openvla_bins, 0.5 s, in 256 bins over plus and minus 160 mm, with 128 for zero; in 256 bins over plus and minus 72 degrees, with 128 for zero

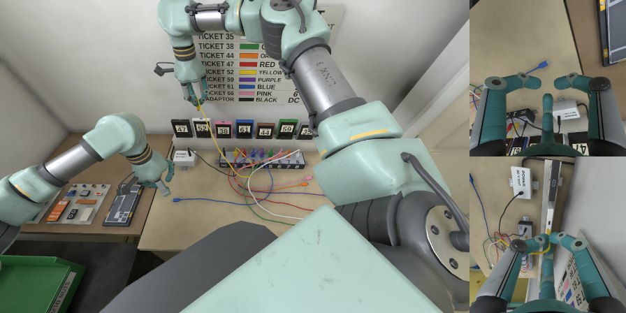R -132 -191 633, 4 61 79, 43 -72 54, 0, tips 0 -6 147, 8 5 147, -7 5 147. L -224 95 584, 10 63 77, -99 12 3, 24, tips 0 20 132, 17 -10 133, -18 -10 132. Base. Head -33 50. Camera 598, 0 -64 -77

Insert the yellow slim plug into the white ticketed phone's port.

129 134 137 126 134 133 0 128 128 128 129 128 128 128 127 127 127 133 127 128 123 131 43 128 128 128 128 128 128 128 128 128 128 128 128 128 128
